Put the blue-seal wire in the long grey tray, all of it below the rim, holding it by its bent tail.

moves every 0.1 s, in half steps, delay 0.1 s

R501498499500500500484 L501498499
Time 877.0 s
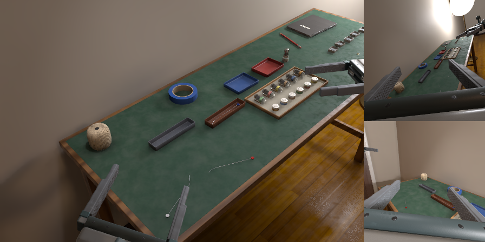C540 R589647465400507498498511599128e696683403 L479628358522507597595522477128e504687253

R493500499503498497500
R480506503506492494472
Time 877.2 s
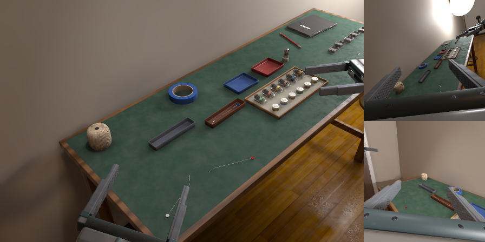C540 R589647465400508497498511599112e696683403 L479628358522507597595522477128e504687253

R460512505509486489500
R442520510511480483484 L500500497
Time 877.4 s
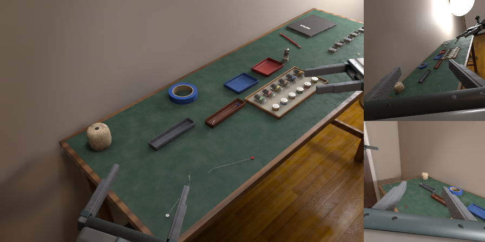C540 R587648465401509495496510599095e695682405 L480628358522507597595522477128e504687253

R426524511517476477500
R414530515520472475483
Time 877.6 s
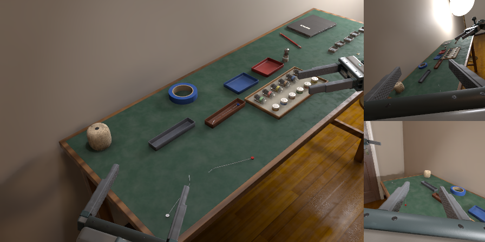C540 R582650466402515489490507599079e694680411 L480628358522507597595522477128e504687253

R407534517521470473500
R401536519520468472484
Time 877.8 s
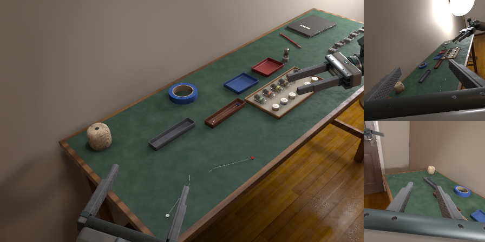C540 R574653468404523482482502598062e690676420 L479628358522507597595522477128e504687253

R398536519521468470500
R398538522521468470484e392442604
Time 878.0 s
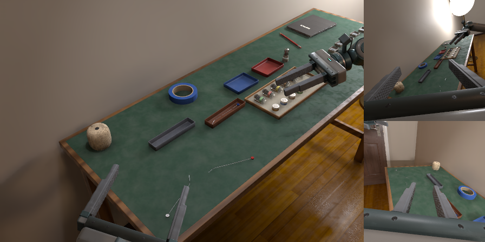C540 R565656469408531474472498596046e685671430 L479628358522507597595522477128e504687253

R400540521523468472500e377450591
R401540522523470472500e363456577
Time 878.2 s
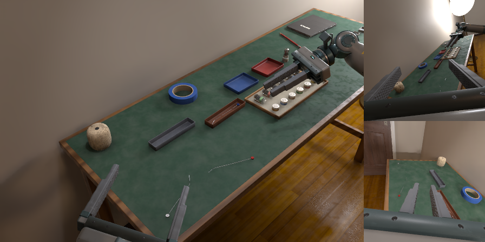C540 R557660471414540468463495593030e676666439 L479628358522507597595522477128e504687253

R402542521523470472500
R402542521523470472500
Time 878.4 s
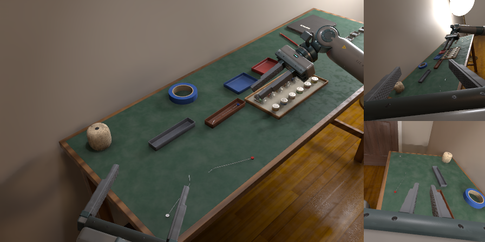C540 R548664473421549463454493588030e665662446 L479628358522507597595522477128e504687253

R408546521523468472500
R411548521523468472500
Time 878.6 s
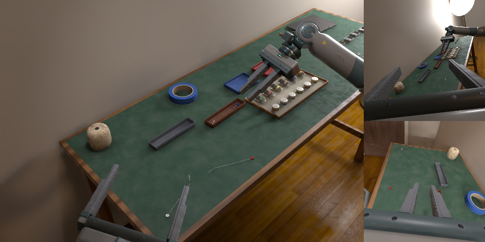C540 R540668475429557459445492583030e653658451 L479628358522507597595522477128e504687253

R419550521523468472500
R425550518523470472500
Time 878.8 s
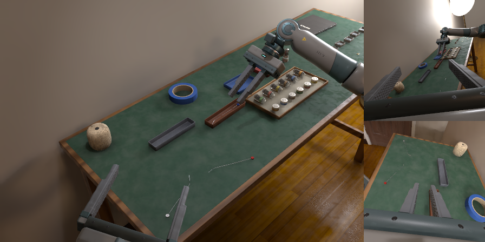C540 R533672478438565456436492577030e640654455 L479628358522507597595522477128e504687253

R433552518524470470500
R442554515524470470500
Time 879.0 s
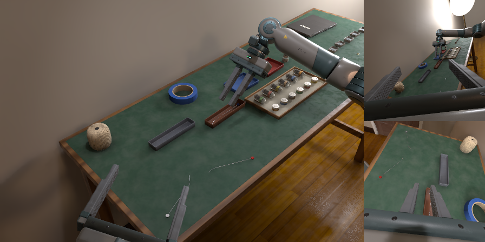C540 R526677479448573455429493570030e628649456 L479628358522507597595522477128e504687253

R452554514523470472500
R463550511520472475500
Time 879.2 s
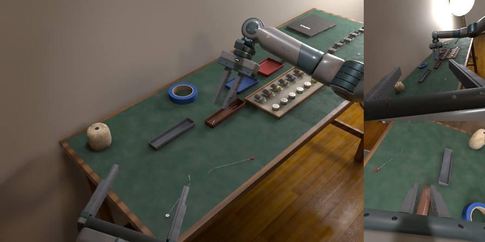C540 R521682481459579455422495563030e616643457 L479628358522507597595522477128e504687253

R475542508517476480500
R486534506514482483500
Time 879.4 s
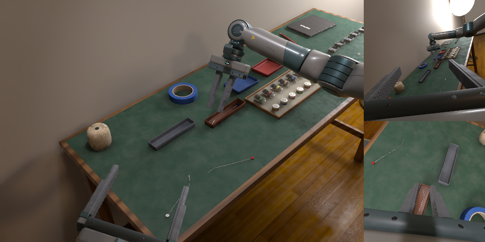C540 R518686482468584456417498556030e606638456 L479628358522507597595521477128e504687253

R494522503511488489500
hold
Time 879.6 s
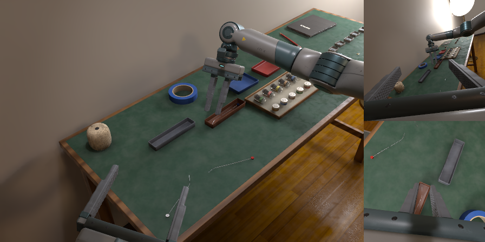C540 R517689483475587458414500551030e599634454 L479628358522507597595521477128e504687253

hold
R500500497
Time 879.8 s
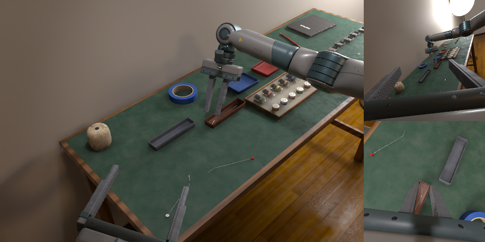C540 R517690483477588459413500550030e596633453 L479628358522507597595522477128e504687253

hold
hold
